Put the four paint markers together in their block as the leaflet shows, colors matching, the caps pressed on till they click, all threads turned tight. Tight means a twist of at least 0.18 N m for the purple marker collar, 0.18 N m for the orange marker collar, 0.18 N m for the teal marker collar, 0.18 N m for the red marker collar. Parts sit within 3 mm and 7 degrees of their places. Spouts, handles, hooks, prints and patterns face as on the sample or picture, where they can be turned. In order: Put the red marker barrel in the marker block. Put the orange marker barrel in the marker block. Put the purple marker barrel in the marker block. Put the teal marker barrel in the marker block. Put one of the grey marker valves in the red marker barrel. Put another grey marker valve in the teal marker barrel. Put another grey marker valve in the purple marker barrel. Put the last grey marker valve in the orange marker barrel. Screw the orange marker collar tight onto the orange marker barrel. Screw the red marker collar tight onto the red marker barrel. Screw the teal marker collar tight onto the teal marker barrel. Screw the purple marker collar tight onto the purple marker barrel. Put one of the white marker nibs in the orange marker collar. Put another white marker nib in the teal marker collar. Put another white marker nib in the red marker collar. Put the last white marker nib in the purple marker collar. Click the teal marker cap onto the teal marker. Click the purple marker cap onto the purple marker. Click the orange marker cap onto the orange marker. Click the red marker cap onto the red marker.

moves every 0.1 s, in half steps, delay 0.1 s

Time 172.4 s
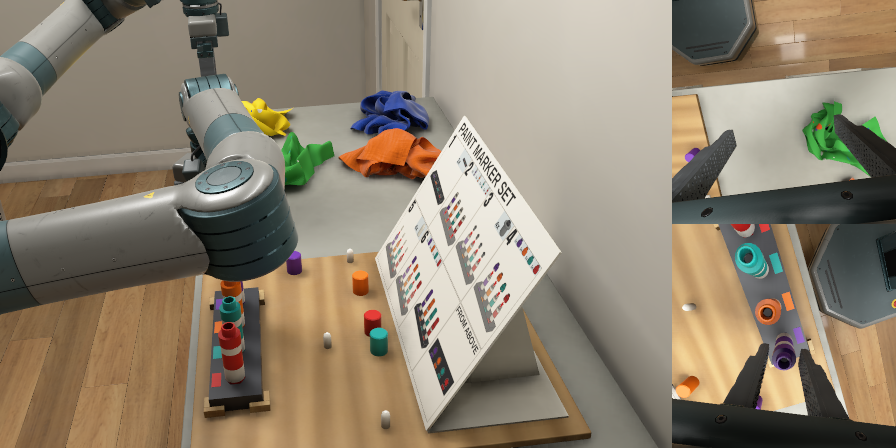C530 R451658491500600500402500518039e470592409 L435627584500600500484500599128e372590632

R499498498500446500500
R499498498
hold
R498498497500498500461
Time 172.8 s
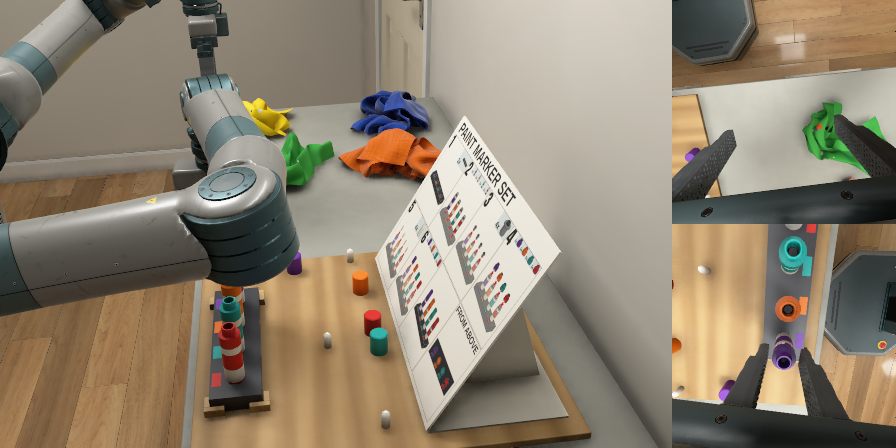C530 R451658491500600500400500495039e470592409 L435627584500600500484500599128e372590632

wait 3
R499498498
hold
hold
R499500498500544500500
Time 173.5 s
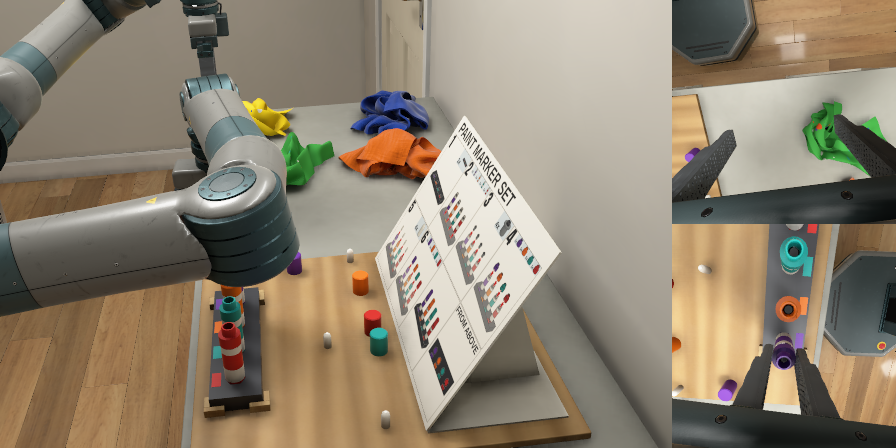C530 R451658491500600500400500495029e470592409 L435627584500600500484500599128e372590632

R499498498500590500500
R498498497500628500500e496478501
R498498497500644500500
R498498497500650500500
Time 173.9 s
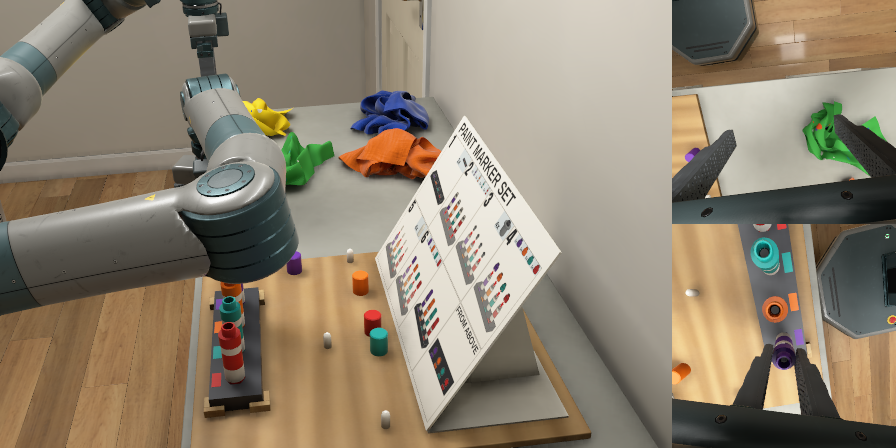C530 R451658491500600500408500539029e470589409 L435627584500600500484500599128e372590632

R499498498500652500500e493468500
R499498498500652500500
R499498498500652500500
R499498498500652500500
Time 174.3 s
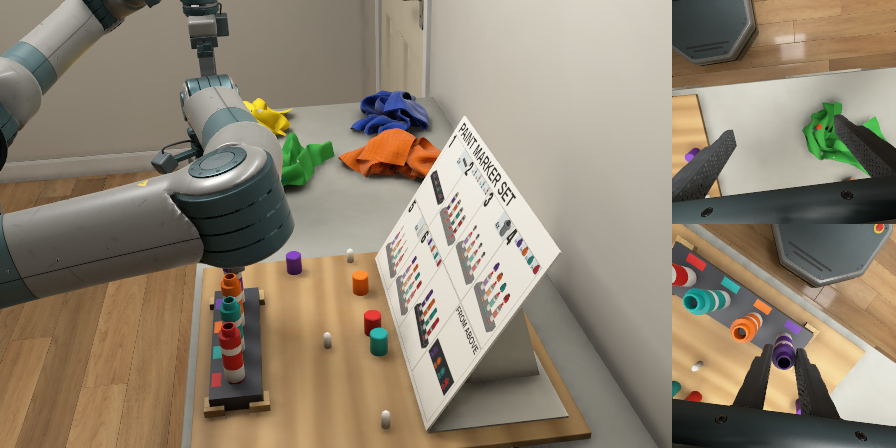C530 R451659492500600500456500590029e469586408 L435627584500600500484500599128e372590632

R499498496500652500500e491466504
R499498496500652500500
R499498496499652498500
R498498497500652500500e488462507
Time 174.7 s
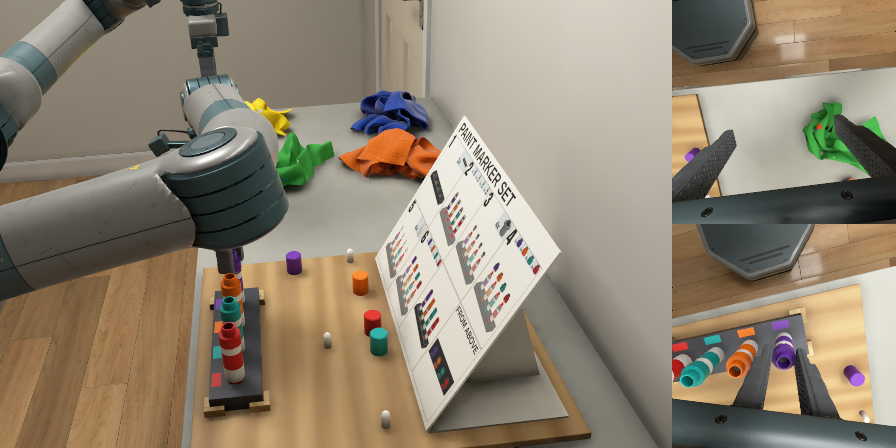C530 R451659492500600500535500594029e468581408 L435627584500600500484500599128e372590632

R498498497500652500500
R498498497500652500500
R499496498500652500500e484460509
R499496498500652500500
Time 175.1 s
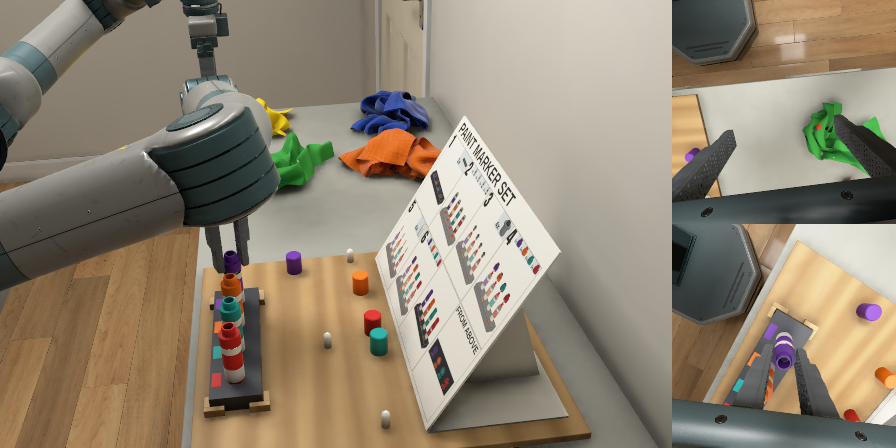C530 R451659491500600500592500539029e466575409 L435627585500600500484500599128e372590632

R499496498500652500500
R499496498500652500500e481454511
R499498498500652500500
R499498498500652500500
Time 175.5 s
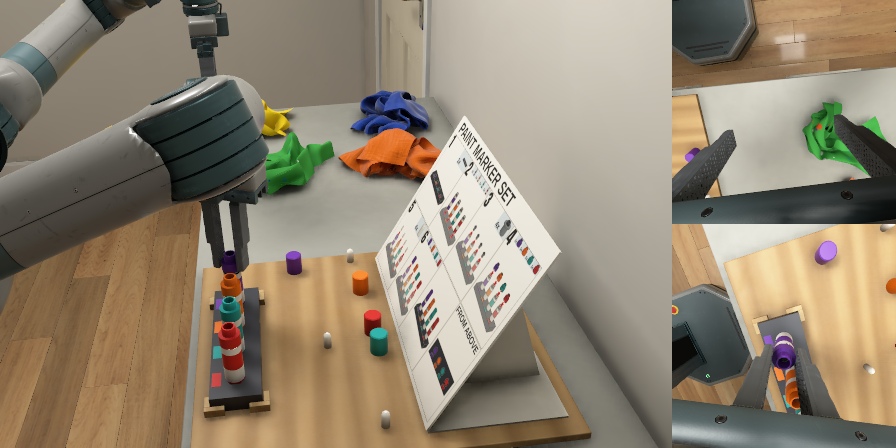C530 R451659491500600500591500459029e463568410 L435627584500600500484500599128e372590632

R498498497499652498500
R498496497499652498500e473448520
R498496497499652498500
R498496497500652500500
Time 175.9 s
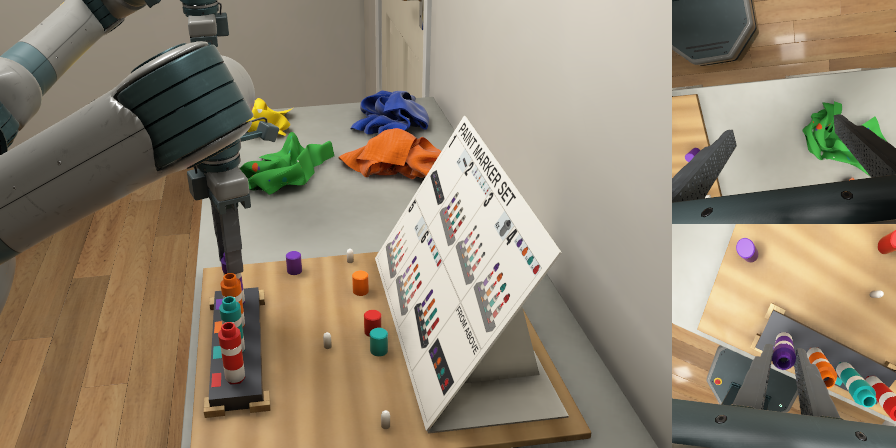C530 R451659492500600500523500403029e458558413 L435627584500600500484500599128e372590632

R499496496500652500500e465444526
R499498496500652500500
R499498498500646500500
R499500498500622500500
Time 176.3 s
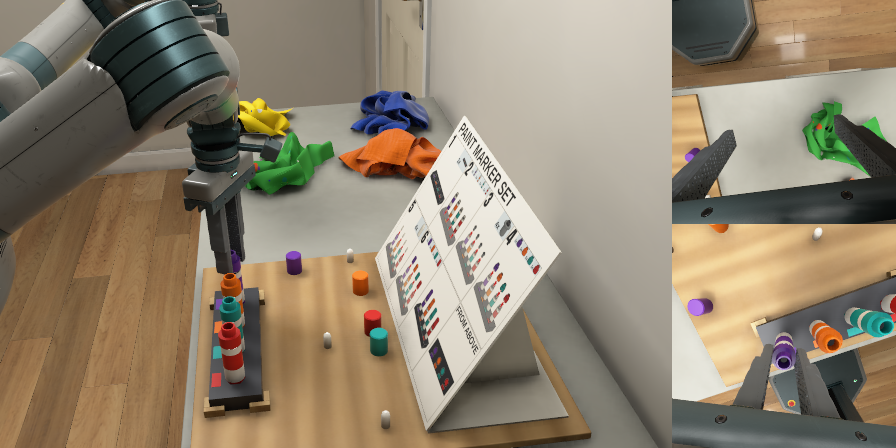C530 R451659491500600501453500412029e454551416 L435627584500600500484500599128e372590632

R499502498499590498510
R499502498500554500500
hold
R499500496500510500500
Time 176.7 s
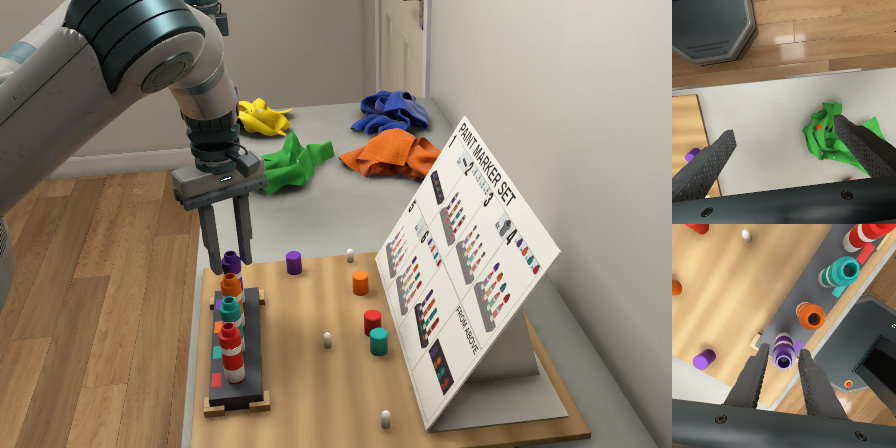C530 R451659492500600500413500450039e449545420 L434627584500600500484500599128e372590632

R499498496500496500500
R498498497500456500500
R496498498500410500500
R499498498500374500500
